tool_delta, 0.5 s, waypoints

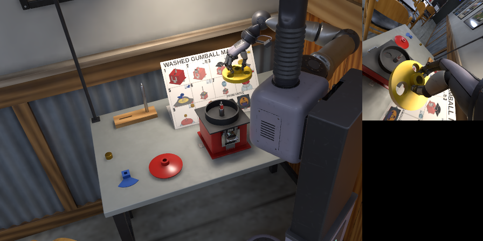R 144 673 1158, 0 100 0, -99 0 -16, 27, tips 12 17 104, 20 57 105, 4 57 105, -8 36 46. Base. Camera 1715, -7 61 79, 99 11 0

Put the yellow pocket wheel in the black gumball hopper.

R571579545500501487485t502518496i499490498m501493497r500500500 B500500500
